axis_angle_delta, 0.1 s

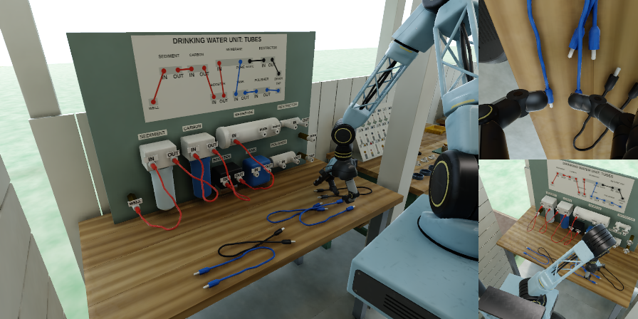R 470 -271 62, -3 -8 -100, 94 -34 0, 26, tips 0 -26 158, 30 123 158, 0 23 160, -30 125 157. Base. Camera 8 627 636, 71 -58 -39, -64 -76 -3

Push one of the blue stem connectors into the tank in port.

position: 2.0 -4.6 1.0; rotation: -0.08 0.01 -1.00 12.5; gripper: 2.6; index: 0.0 0.1 -0.1; middle: 0.0 0.0 0.0; ring: 0.0 0.0 0.0
